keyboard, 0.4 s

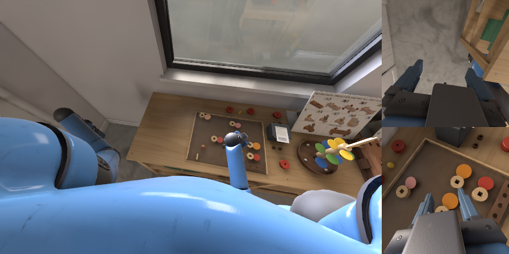R 335 744 314, 59 74 33, 49 -1 -87, 53. L -605 732 340, 0 100 0, 99 0 -15, 94. Base. Camera 1650, 0 88 48, 100 0 0

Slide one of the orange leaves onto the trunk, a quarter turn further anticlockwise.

R> a31 f34 w6 q1
